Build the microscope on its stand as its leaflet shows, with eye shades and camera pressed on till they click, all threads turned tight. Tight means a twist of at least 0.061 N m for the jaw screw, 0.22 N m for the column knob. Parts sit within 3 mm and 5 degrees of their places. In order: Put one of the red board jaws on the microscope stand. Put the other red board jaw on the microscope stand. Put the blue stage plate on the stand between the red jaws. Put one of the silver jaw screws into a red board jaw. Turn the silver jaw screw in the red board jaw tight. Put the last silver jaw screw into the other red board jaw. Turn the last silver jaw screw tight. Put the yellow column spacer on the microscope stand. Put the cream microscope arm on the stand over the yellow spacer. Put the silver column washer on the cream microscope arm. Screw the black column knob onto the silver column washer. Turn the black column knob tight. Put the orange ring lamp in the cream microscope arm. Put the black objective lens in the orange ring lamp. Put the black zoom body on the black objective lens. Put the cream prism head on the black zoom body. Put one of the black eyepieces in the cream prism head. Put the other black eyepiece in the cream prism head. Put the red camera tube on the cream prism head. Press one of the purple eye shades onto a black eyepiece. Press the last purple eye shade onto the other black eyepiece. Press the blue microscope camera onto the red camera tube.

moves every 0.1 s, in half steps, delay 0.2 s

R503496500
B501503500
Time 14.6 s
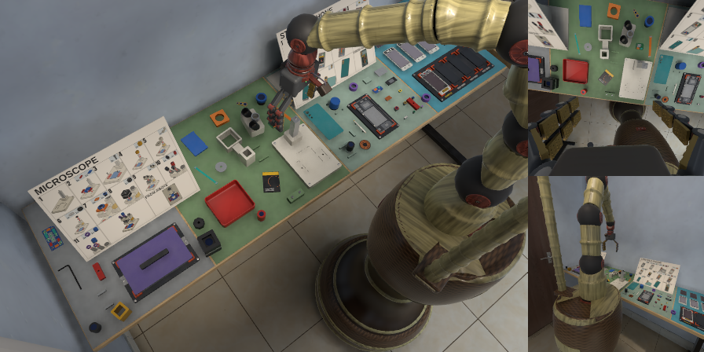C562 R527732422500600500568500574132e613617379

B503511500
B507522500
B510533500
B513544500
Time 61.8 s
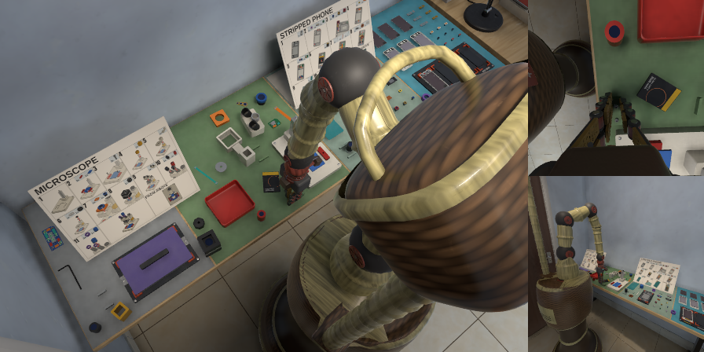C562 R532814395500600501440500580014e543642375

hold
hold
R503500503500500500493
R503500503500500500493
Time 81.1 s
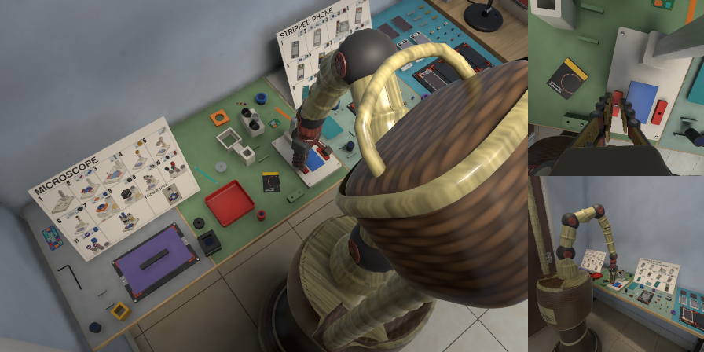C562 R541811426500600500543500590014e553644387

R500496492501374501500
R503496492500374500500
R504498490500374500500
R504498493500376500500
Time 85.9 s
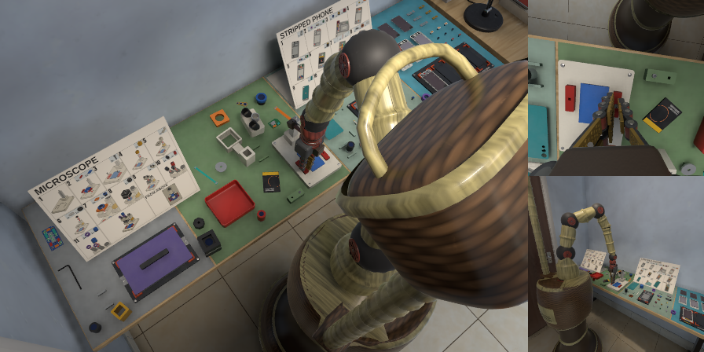C562 R544812424500600500419500441007e554644387

R500498497
R500498497500500500510
R500498497500500500508
hold
hold
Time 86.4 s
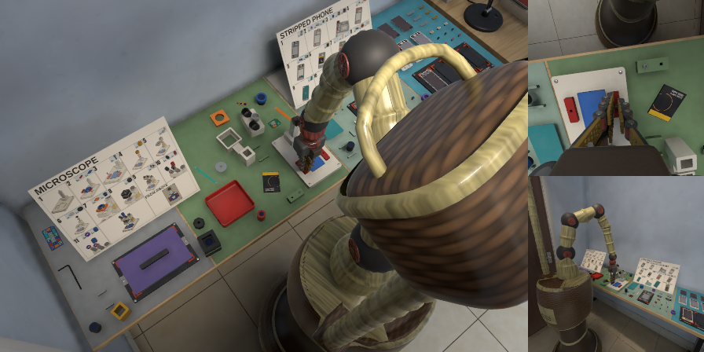C562 R544812424500600500415500448007e554644387

hold
hold
hold
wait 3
R500498497501496501500
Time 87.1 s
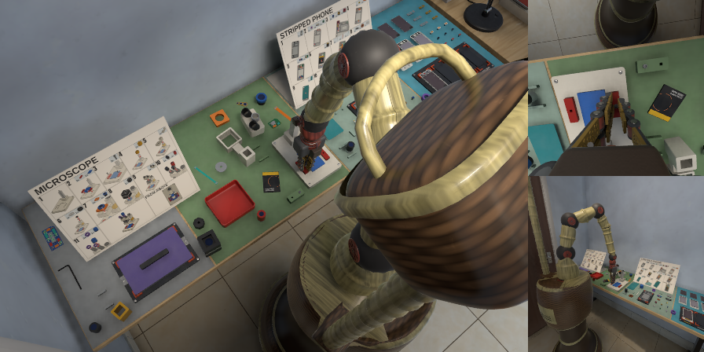C562 R544811424500600500415500448014e554644387

R501496499501460501500
R504494502500414500500
R504494504500384500500
R504496504500376500500
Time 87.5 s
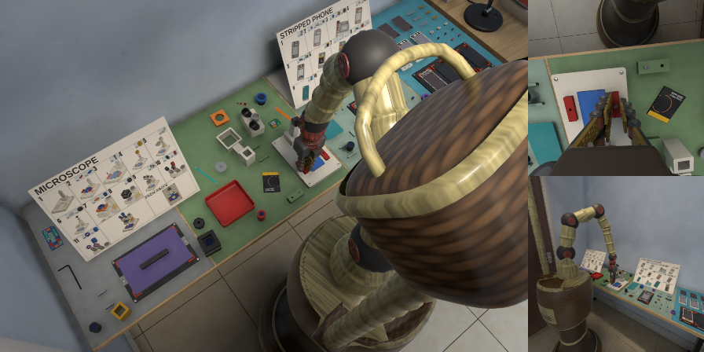C562 R544812424500600501426500433015e554644386

R503496503500374500500
R501496504500374500500
R498496504500376500500
R498498504500376500500
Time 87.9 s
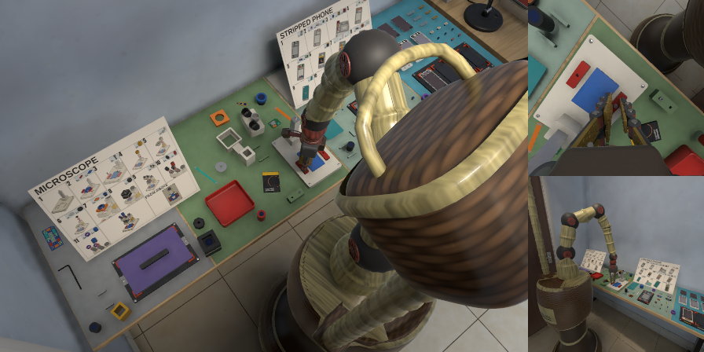C562 R544811425500600500492500400015e555644387

R496498504500374500500
R494496503500374500500
R494496500500376500500
R494496500501376501500
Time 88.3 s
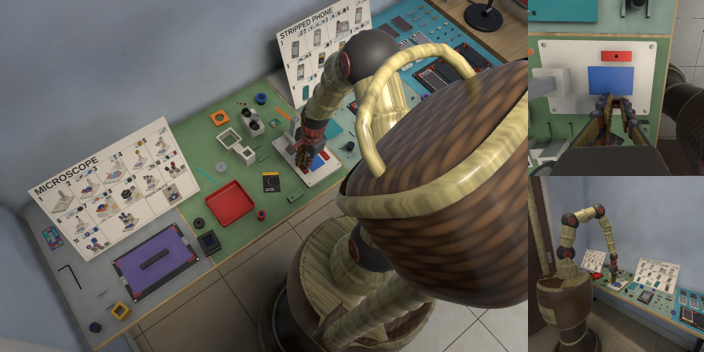C562 R544811426500600500580500440015e554645387

R494498497501376501500
R494496497500374500500
R494496494501374499500
R494496494500376500500
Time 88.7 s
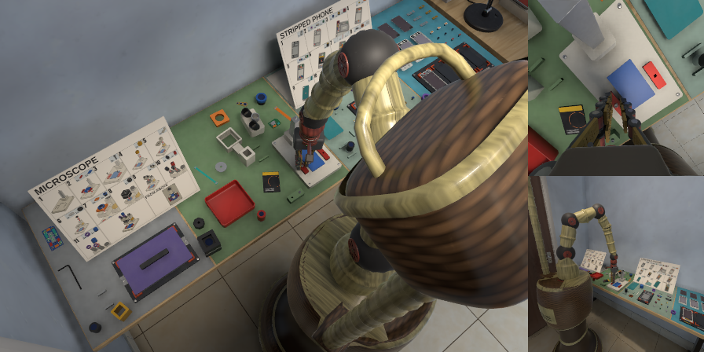C562 R543811426500600500597500523015e554645387

R495498491500376500500
R496498493500376500500
R499498490501374501500
R500496492500374500500
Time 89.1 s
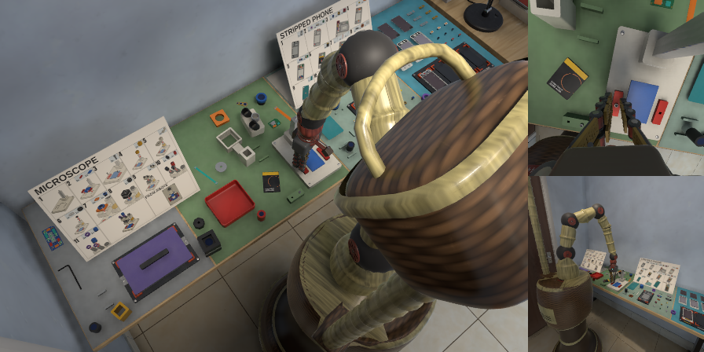C562 R541811426500600500553500585015e553645387

R502496490500374500500
R503496492500376500500
R506498492500376500500
R506498494501376501500
